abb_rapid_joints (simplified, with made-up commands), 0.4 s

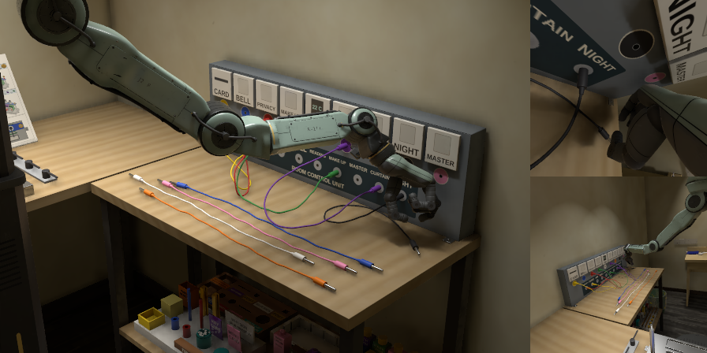R joints 19 43 47 -35 -62 17, 742 -350 857, -26 -36 -90, 81 -58 0, 12, tips 22 35 129, 23 78 131, 8 53 90, -14 49 80. Torso joints 666. Camera -502 -1263 1620, 60 70 -39, 76 -66 0
MoveAbsJ [19.1,43.2,46.7,-35.2,-61.6,16.8], v10, fine, tool0;
g_MoveTo 11.5;
Set_thumb [22.1,34.9,129.2];
Set_index [23.3,78.4,130.6];
Set_middle [8.3,52.6,89.8];
Set_ring [-13.6,48.5,80.0];
Set_torso [665.9];

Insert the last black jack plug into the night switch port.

MoveAbsJ [18.9,44.0,41.4,-36.8,-58.0,19.9], v60, fine, tool0;
g_MoveTo 3.1;
Set_thumb [23.2,42.3,126.2];
Set_index [24.3,72.0,127.6];
Set_middle [8.3,52.6,86.8];
Set_ring [-13.6,48.5,77.0];
